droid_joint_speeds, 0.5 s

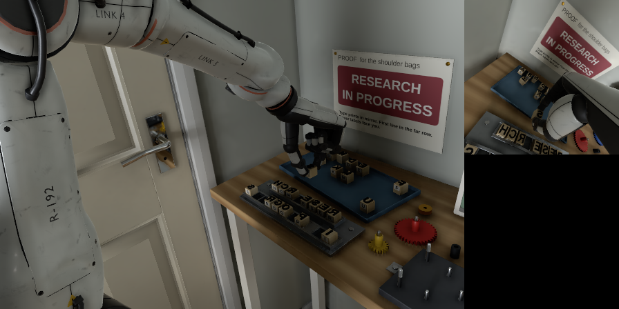R joints 12 5 115 -40 34 39, 616 -154 79, 0 -1 -100, 81 -59 0, 6, tips 22 46 175, 22 86 177, 10 63 91, -14 58 81, -31 59 73. Torso joints 421. Camera -93 -308 494, 80 39 -45, 36 -92 -15

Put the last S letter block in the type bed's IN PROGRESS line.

[-0.44, -0.29, 0.35, -0.30, 0.14, 0.48, 1.00, 0.000, 0.000, 0.000, 0.000, 0.000, 0.000, -0.002, 0.002, -0.001, 0.001, 0.003, -0.001, 0.000, 0.000, 0.000, 0.000]
